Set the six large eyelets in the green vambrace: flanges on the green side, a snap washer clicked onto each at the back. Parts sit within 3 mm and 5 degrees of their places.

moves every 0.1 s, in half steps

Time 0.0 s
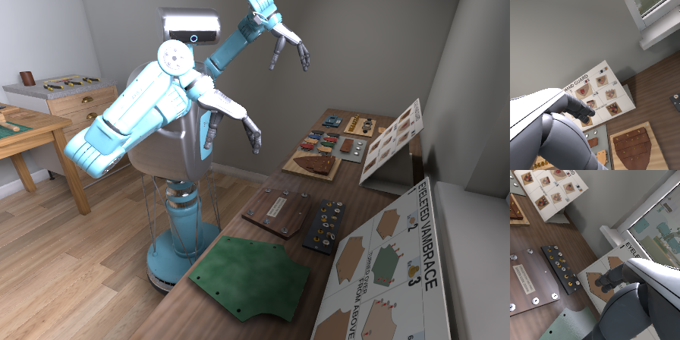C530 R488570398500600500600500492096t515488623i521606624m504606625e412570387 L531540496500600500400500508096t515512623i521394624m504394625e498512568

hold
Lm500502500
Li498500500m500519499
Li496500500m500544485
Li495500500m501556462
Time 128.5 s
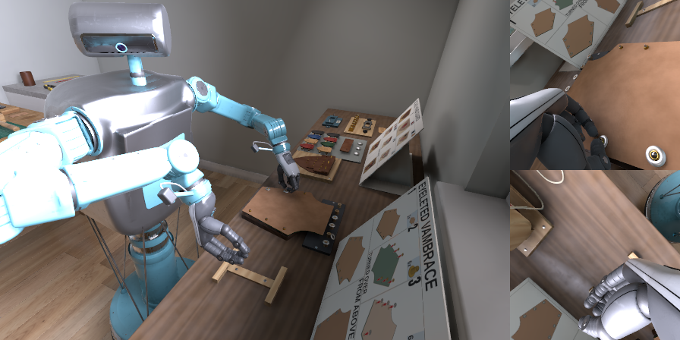C530 R496604345585535460469594515012t515534624i521560625m504561625e416553314 L532637451500600500442500582001t518465605i519442606m507457570e496599540

L528482472500510500500t500508502
L542490458500520500500i499493501m500500503
L552496450500530500500t500503500m500500503
L556498446500534500500
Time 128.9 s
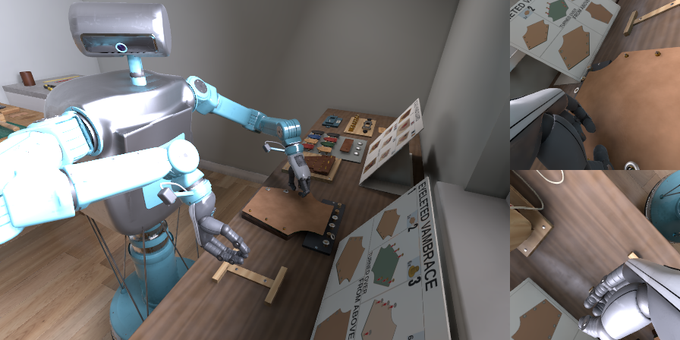C530 R496604345585535460469594515012t515534624i521560625m504561625e416553314 L541635442500600500457500590012t518472607i518434607m507457573e502600530

L556500444500534500500
L556500446500534498500
L556500446500536498500
L556500446500536500500
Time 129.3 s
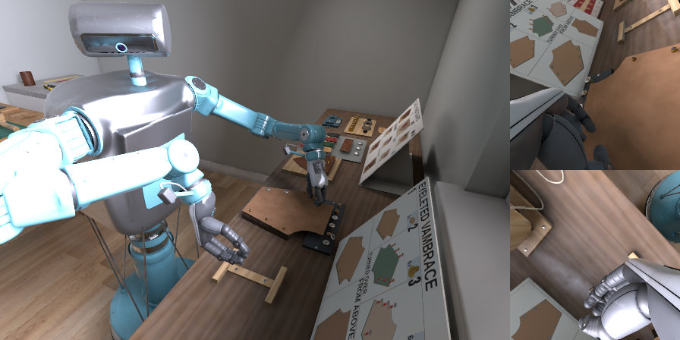C530 R496604345585535460469594515012t515534624i521560625m504561625e416553314 L553635430500600501482499598012t518472606i518434607m507457574e510600513

L556500444500534500500
L558502444498534498500
L554504448500532498500
L542510460500522498500
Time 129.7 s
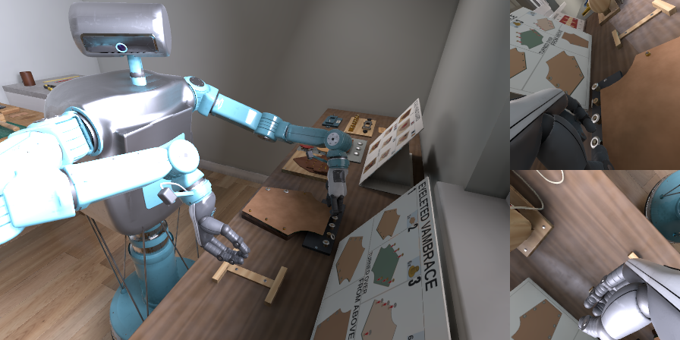C530 R496604345585535460469594515012t515534624i521560625m504561625e416553314 L564635418499600500506500600012t518472606i518434607m507457574e516593491

L526516476500510498500
L514520490
L506518498
L502514500
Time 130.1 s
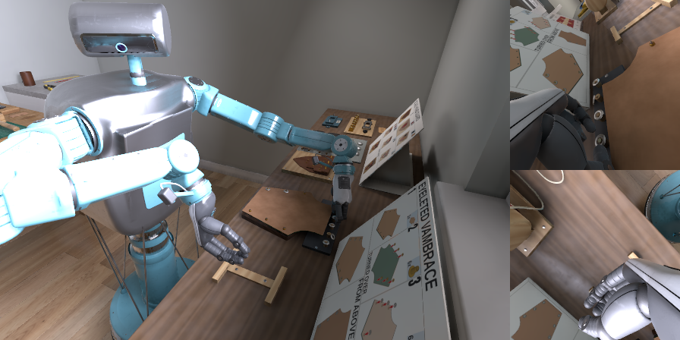C530 R496604345585535460469594515012t515534624i521560625m504561625e416553314 L567639416500600500508500600012t518472606i518434607m507457574e516590482

L500510500
L500506500
hold
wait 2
Lt500495500i500505500
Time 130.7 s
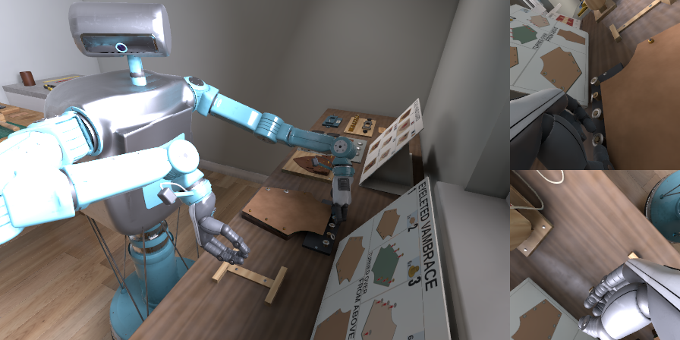C530 R496604345585535460469594515012t515534624i521560625m504561625e416553314 L567640416500600500508500600012t518472606i518434607m507457574e515591482

hold
hold
Li501505500
Lt500499500i501505500
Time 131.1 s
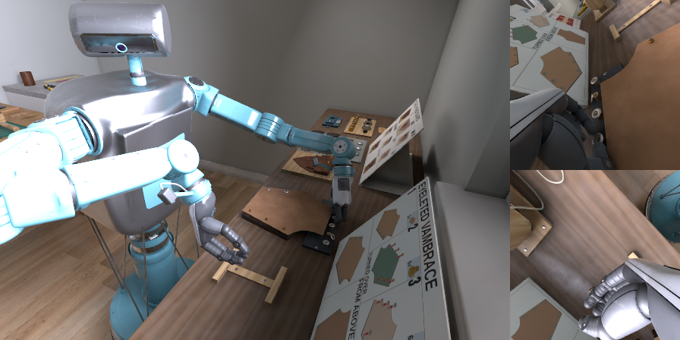C530 R496604345585535460469594515012t515534624i521560625m504561625e416553314 L567640416500600500508500600005t518468606i518439607m507457574e515591482

Li500502500
Lt500500499i500501499
Lt500498498i500502498m500500497
hold
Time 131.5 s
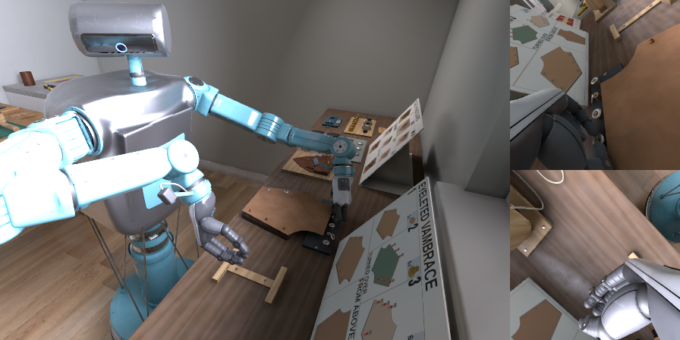C530 R496604345585535460469594515012t515534624i521560625m504561625e416553314 L567640416500600500508500600005t518468606i518440608m507457574e515591482

Lt501497499i501504499m500500497
Lt500497499m500500497
Lm500500497
Lm500500497
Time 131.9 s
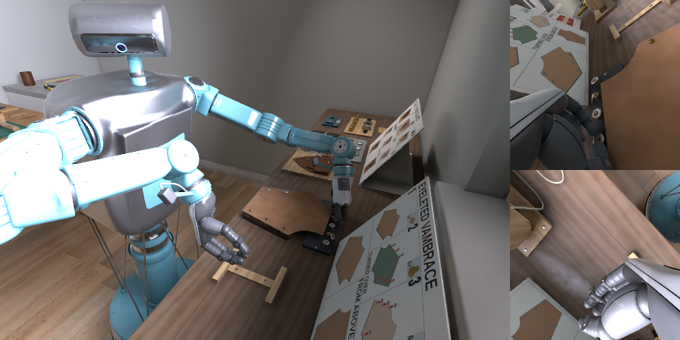C530 R496604345585535460469594515012t515534624i521560625m504561625e416553314 L567640416500600500508500600004t518468606i519440608m507457569e515591482

Lm500500497
L500496500
L500492500m500500497
L500486502
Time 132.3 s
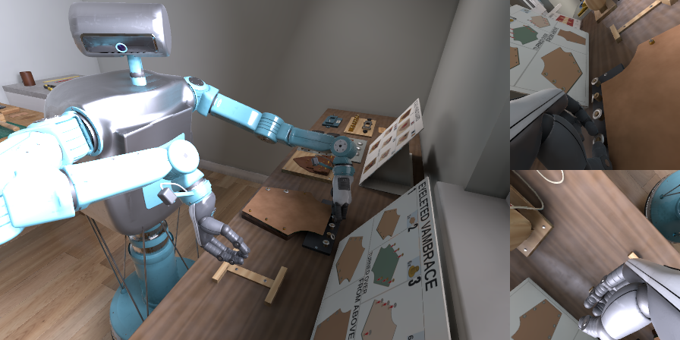C530 R496604345585535460469594515012t515534624i521560625m504561625e416553314 L567639416500600500508500600004t518468607i519440608m507457566e516591483

L500482504
L492478514500496500500m500499499
L484478528500490500500
L476486540500480500500
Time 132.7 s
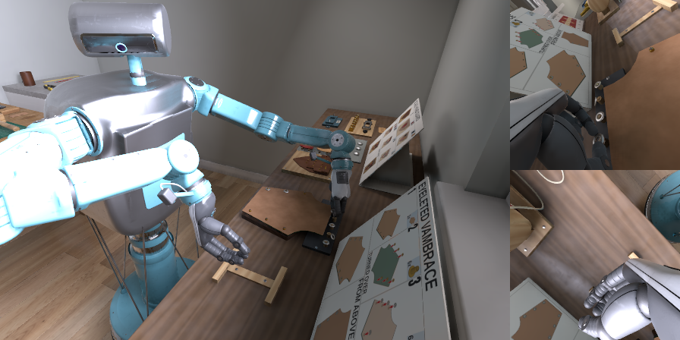C530 R496604345585535460469594515012t515534624i521560625m504561625e416553314 L566635418501600500506500600005t518468607i519440608m507456564e516592489

L472492546500472500500
L470498550500468502500e483520588
L470498550500468502500
L468498550500468502500
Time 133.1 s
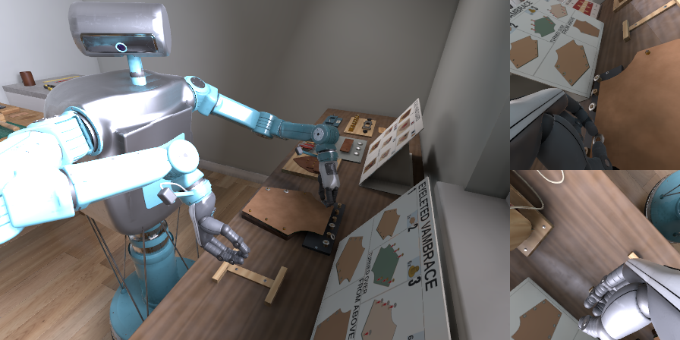C530 R496604345585535460469594515012t515534624i521560625m504561625e416553314 L559634429501600501482500598005t518468607i519440608m507456564e513597507

L470496548498466500500
L470498548498466500500
L470498550500466502500
L470496550500468502500
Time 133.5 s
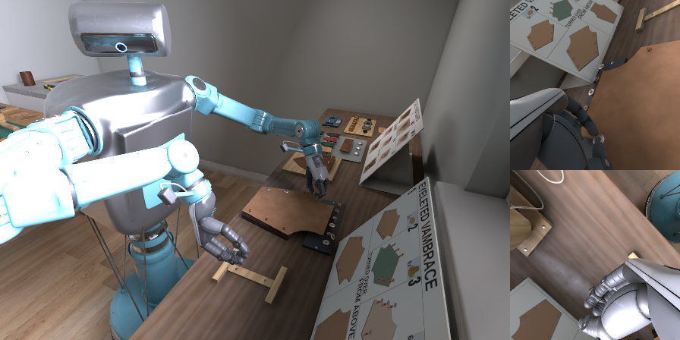C530 R496604345585535460469594515012t515534624i521560625m504561625e416553314 L553633440500600500458500591005t518468607i519440608m507456564e507598522

L472496546500468500500
L478498536500476500500
L486500522500484502500
L494504510
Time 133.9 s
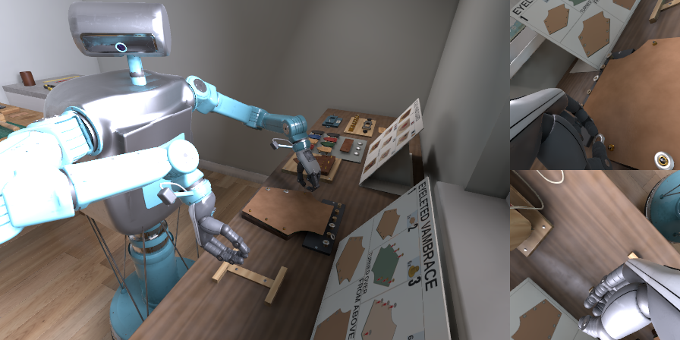C530 R496604345585535460469594515012t515534624i521560625m504561625e416553314 L548633447500600500443500582005t518468607i519440608m507456564e503597531

L498508504
hold
hold
Li500505497
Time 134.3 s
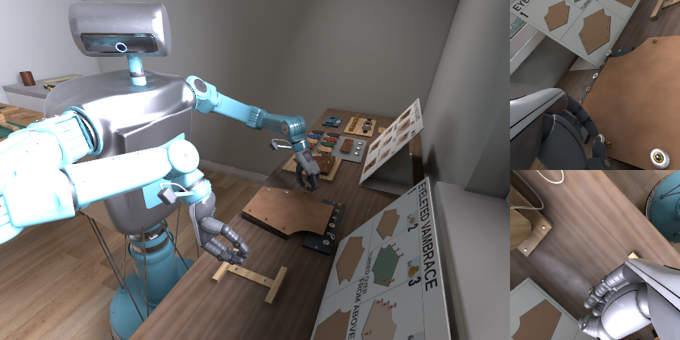C530 R496604345585535460469594515012t515534624i521560625m504561625e416553314 L548634448500600500442500581005t518468607i519440608m507456564e502597532

hold
hold
L500506498
L500512496
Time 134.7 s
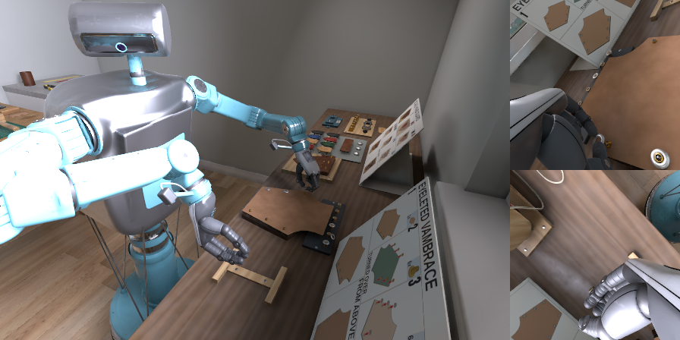C530 R496604345585535460469594515012t515534624i521560625m504561625e416553314 L548634448500600500442500581005t518468607i518440608m507456564e502598531

L500518498
L500518500
L498514500
L498512500
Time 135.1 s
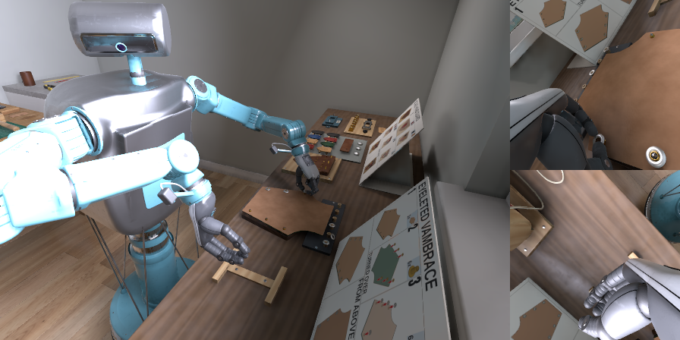C530 R496604345585535460469594515012t515534624i521560625m504561625e416553314 L548637448500600500442500581005t518468607i518440608m507456564e502599531

L500510500
L500508500
hold
hold
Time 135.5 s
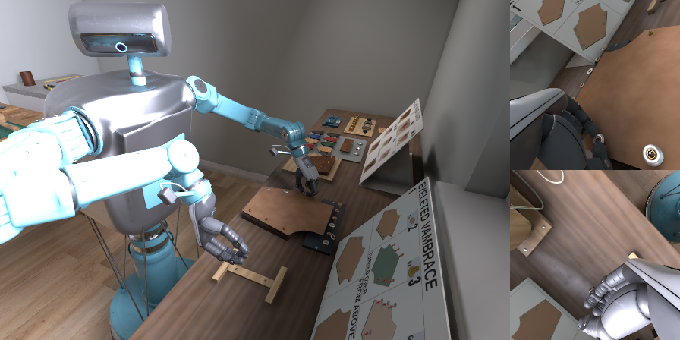C530 R496604345585535460469594515012t515534624i521560625m504561625e416553314 L548639448500600500442500581005t518468607i518440608m507456564e501599531

hold
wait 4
Lt500499499i500502499
L500502500t499500500i500501500
Lt500501500i500499500
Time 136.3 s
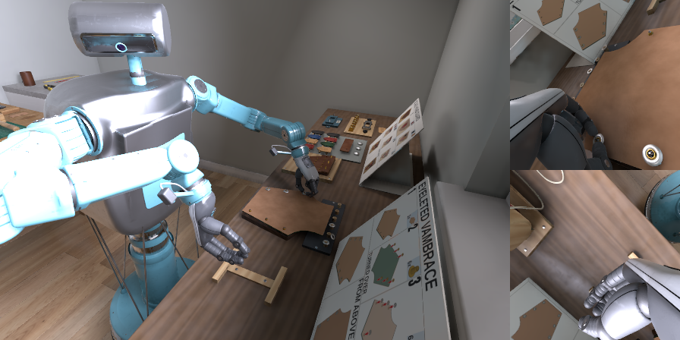C530 R496604345585535460469594515012t515534624i521560625m504561625e416553314 L548639448500600500442500581005t517468607i518440608m507456564e501599531

Lt500502500i500498500
Lt500503500i499497500
hold
Lt500501500i500498500m500501504
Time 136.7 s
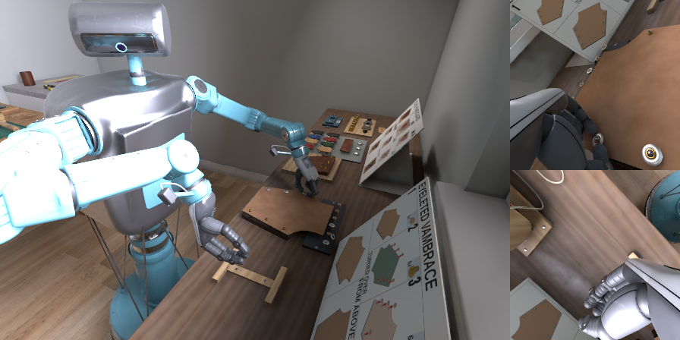C530 R496604345585535460469594515012t515534624i521560625m504561625e416553314 L548639448500600500442500581009t517471607i518437608m507456564e501599531

Lt500499500m500500506
L500496502m500501507
L500490502m499500506
L500490502
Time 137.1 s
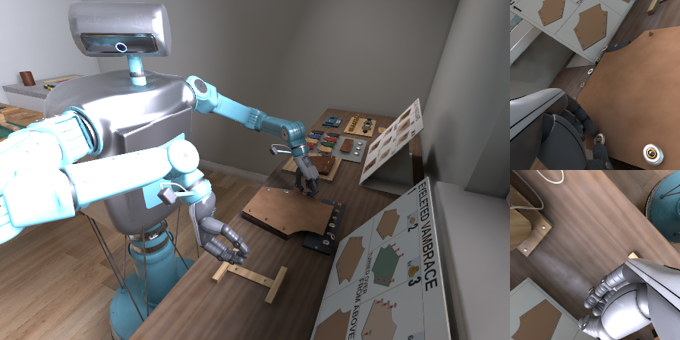C530 R496604345585535460469594515012t515534624i521560625m504561625e416553314 L548638448500600500442500581008t518470607i518437608m506457572e501599532

Lm500500503
L500498500
Lm500500501
hold
Lt500497500i500503500
Lt500495500i500505500
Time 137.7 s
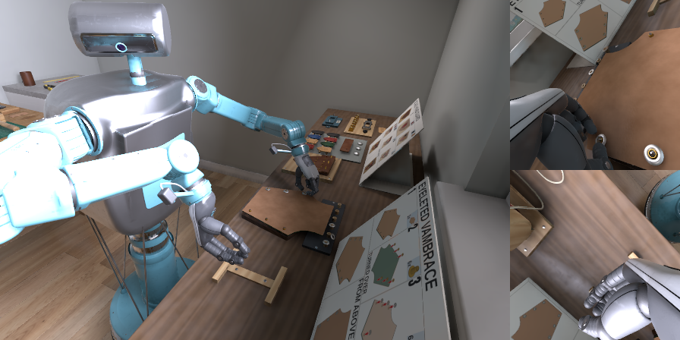C530 R496604345585535460469594515012t515534624i521560625m504561625e416553314 L548638448500600500442500581006t518468607i518438608m506457574e501599532

hold
Lt500499499i500502499m500500499
Lt500501500i500502500m500499500
Lt500503499i500501499
Lt500500499i500504499m500500499
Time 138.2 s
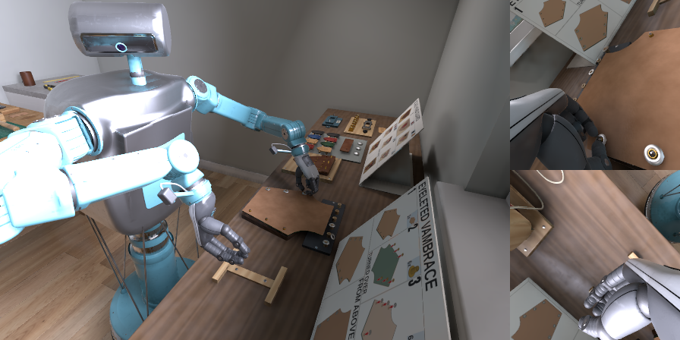C530 R496604345585535460469594515012t515534624i521560625m504561625e416553314 L548638448500600500442500581003t518466606i518441608m506456574e501599532

Lt500501500i500501500m500500501
Lt500498499i500502499m500500499
L500504500t500499501i500499501m500500501
L500508500t500499500i500501500
L500514500t500499501i500499501
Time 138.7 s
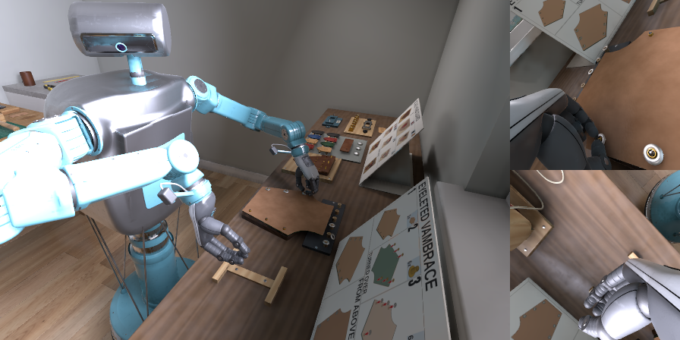C530 R496604345585535460469594515012t515534624i521560625m504561625e416553314 L548638448500600500442500581001t518466606i518442608m506457574e501599532

L500516500i500499500
L500520500502500500500t500499500
L500524500
L498526502t500499501i499498502
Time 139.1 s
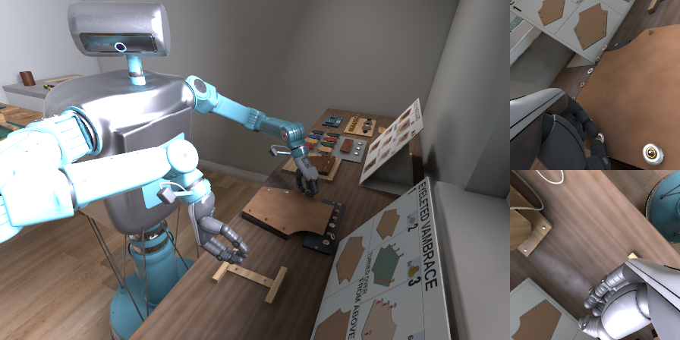C530 R495604345585534460469594515012t515534624i521560625m504561625e416553314 L548639448501600500442501581000t517465605i519443606m506457574e501600531

L498522502t500500501i499499502
L498514502t501498501i500501501m500500498
L500506502t501498500m500500497
Lm500500497
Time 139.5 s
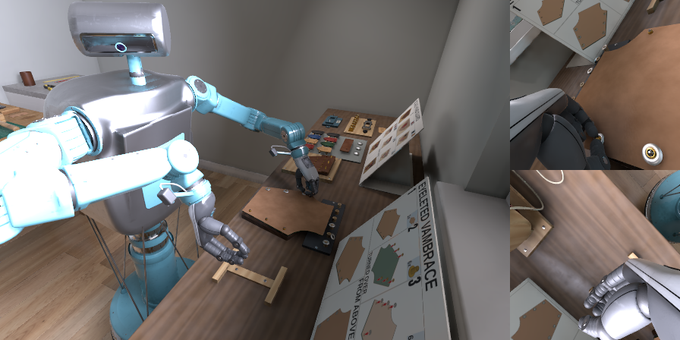C530 R496604345585535460469594515012t515534624i521560625m504561625e416553314 L548639448500600500442500581000t517464605i519444606m506457572e501600531

L498506500t501498500i500501500m500500497
Lt500498500i500501500m500500497
Lm500500497
Lm500500497
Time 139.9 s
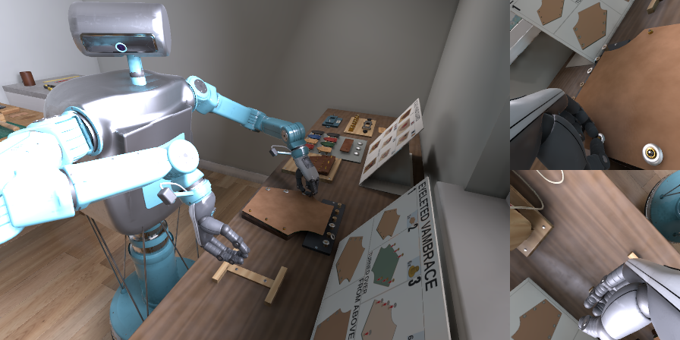C530 R496604345585535460469594515012t515534624i521560625m504561625e416553314 L548639448500600500442500581000t518463605i519444606m506456569e501600531

Li500500501
L500502502t500501501i499498501m500500499
L500498502t500506501i499493501m500501503
L500492500t500508501i499490502m500500505
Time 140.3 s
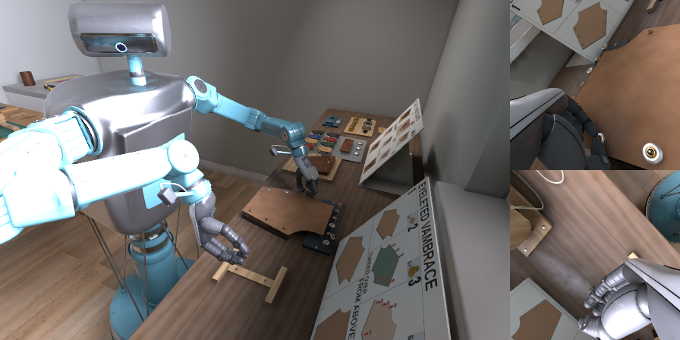C530 R496604345585535460469594515012t515534624i521560625m504561625e416553314 L548639448500600500442500581000t517464605i519443606m506457568e501599531

L500484498t500509501i499490501
L506480484500504500500i499495501m500499505
L512482466500510500500
L518490450500520500500t500501500
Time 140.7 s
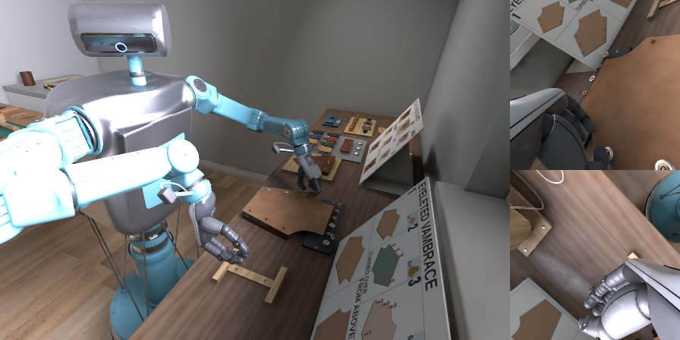C530 R496604345585535460469594515012t515534624i521560625m504561625e416553314 L549635445500600500445500583013t517473606i517434608m506456574e504599528

L522496442500528500500
L521500438500534500500
L521500436500536500500
L521500436500534500500
